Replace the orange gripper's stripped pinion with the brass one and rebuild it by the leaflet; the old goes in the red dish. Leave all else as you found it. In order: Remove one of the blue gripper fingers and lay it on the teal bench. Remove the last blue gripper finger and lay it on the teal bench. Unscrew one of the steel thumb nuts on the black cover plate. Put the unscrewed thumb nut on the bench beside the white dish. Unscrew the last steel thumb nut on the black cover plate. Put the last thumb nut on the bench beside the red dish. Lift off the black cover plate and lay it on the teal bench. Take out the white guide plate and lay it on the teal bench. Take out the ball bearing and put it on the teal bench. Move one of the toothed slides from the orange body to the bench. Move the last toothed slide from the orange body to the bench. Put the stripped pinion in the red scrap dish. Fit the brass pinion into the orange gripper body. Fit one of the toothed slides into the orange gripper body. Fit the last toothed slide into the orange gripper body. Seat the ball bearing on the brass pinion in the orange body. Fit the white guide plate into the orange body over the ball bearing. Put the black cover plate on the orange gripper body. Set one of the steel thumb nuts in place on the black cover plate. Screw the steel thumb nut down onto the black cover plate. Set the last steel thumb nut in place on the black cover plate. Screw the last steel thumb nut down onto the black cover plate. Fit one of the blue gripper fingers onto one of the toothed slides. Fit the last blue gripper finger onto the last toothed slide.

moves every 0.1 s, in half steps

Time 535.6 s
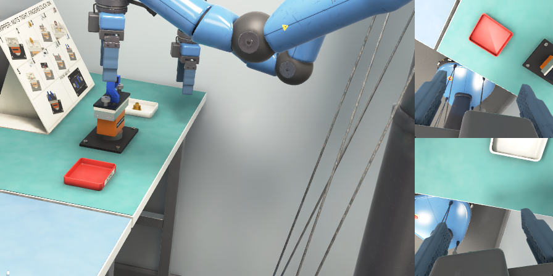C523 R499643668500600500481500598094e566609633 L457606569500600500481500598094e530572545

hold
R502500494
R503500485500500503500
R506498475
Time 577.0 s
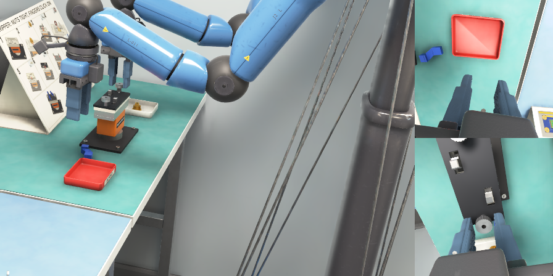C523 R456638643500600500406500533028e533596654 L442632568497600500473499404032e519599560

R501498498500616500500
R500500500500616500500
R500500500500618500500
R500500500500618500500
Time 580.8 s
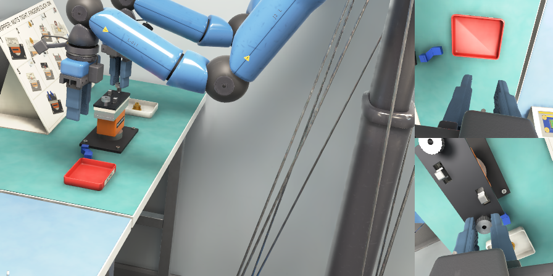C523 R456638642500600500412500547020e534596654 L442632568497600500473499404032e519599560

R500498500500382500500
R500498500500382500500
R500498500500384500500
R500498500500382500500
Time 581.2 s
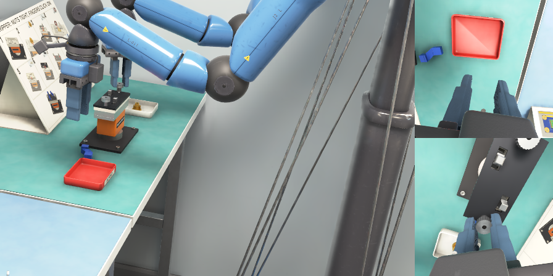C523 R456638642500600500413500451020e534596654 L442632568497600500473499404032e519599560

R500496500500382500500
R500494500500384500500
R500496500500384500500
R500496500500410500500
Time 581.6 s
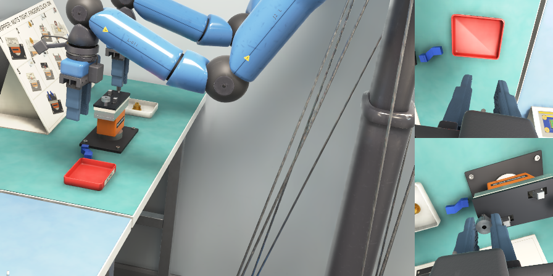C523 R456637642500600500473500404020e533596654 L442632568497600500473499404032e519599560

R502498501500456500500
hold
hold
hold
R500496500 L501498506500514500500
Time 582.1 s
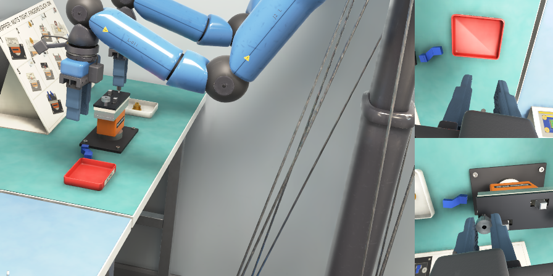C523 R456637643500600500493500400020e533596654 L442632568497600500473499404032e519599560

R499492502500504500500 L504498512499530502500
R491490516500518500500 L505496521499552502500
R483490535500536500500 L506496526499574502500
R475502551500558500500 L505496531496590502500
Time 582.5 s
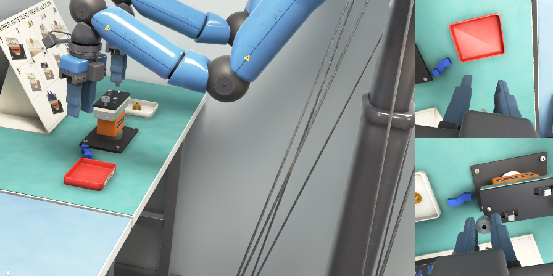C523 R454635646500600500478500402020e531595656 L443632572496600501438498421032e520599561

R469518559500574500500 L506496533496598502500
R469528559500584500500 L505496531496600502500
R472534554502586501500 L507498529496600502500
R474538548502586501500 L506498526496600502500
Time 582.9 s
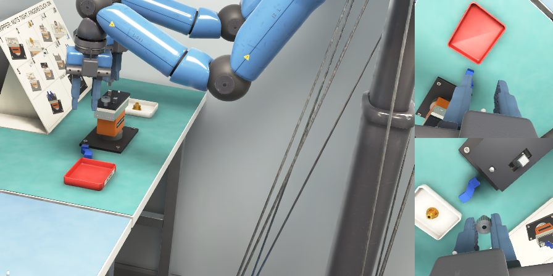C523 R447641659500600500426500433020e526591660 L444631579495600501401495486032e521599564

R477544543502588501500 L506496523494600501500
R482550536502588501500 L506496523494600501500
R484558533502586501500 L504498525496600502500
R487562525499576502500 L504498525496600502500
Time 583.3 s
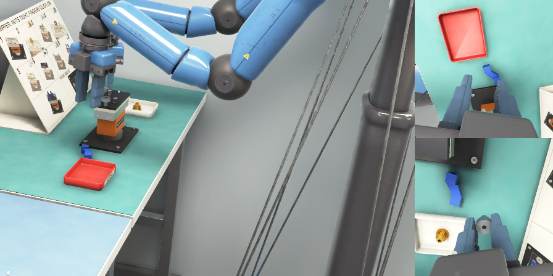C523 R443651666501600500401501486020e522588664 L445630584494600501414495551032e522599566

R493560517499566502500 L506498523494600501500
R495546507502546501500 L506498523494600501500
R499528502502526501500 L506498523494600501500
R500512500500512500500 L505498521494600501500
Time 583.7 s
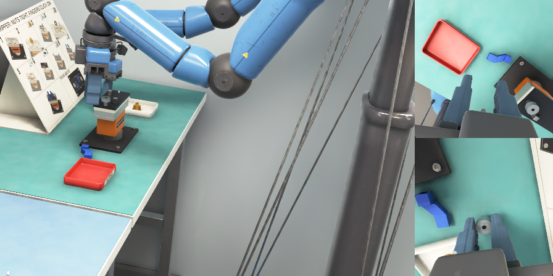C523 R441663670500600500405500530020e519585665 L446630590494600501483498599032e522599568

L505498521494600501500
L506498523494600501500
L506498523494600501500
L506498523494600501500
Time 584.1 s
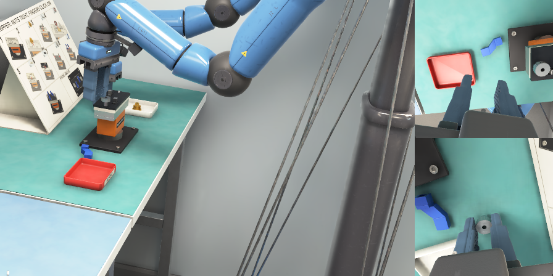C523 R441664670500600500405500532020e519585665 L447630595494600501556502583032e522599570

L504498522494600501500
R501500498 L504500522496600499500
L506500523496600499500
L506500523497600500500
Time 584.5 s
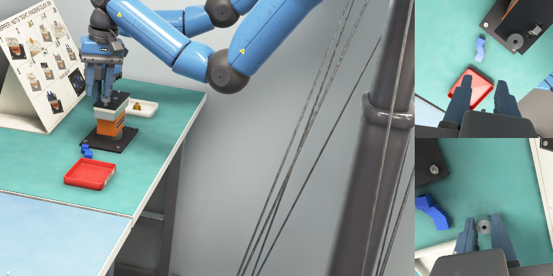C523 R441664670500600500405500531020e519585665 L448630600496600501598504520032e521598572

L506500523497600500500
L506500526496600499500
L506500526496600499500
L504502525496600499500
